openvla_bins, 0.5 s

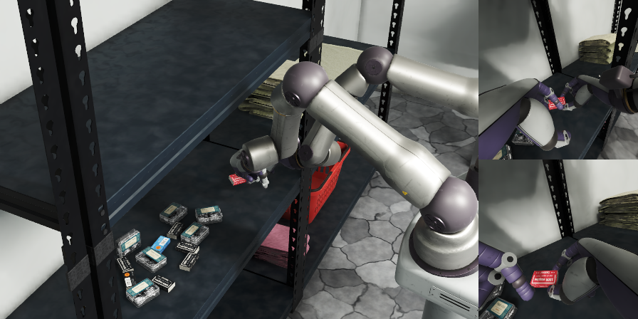R 27 46 1977, -74 65 19, -31 -58 75, 5, tips 17 30 137, 24 71 138, 6 32 79, -11 28 70. L 49 52 1874, 27 61 74, 60 49 -63, 21, tips 16 -21 137, 25 -81 138, 5 -36 99, -11 -30 88. Camera 1811, 0 -83 -56

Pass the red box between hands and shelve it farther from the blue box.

140 130 145 104 156 108 0 128 128 128 128 128 128 128 128 128 128 128 128 147 161 123 71 150 113 51 128 128 128 128 128 128 128 128 128 128 128 128
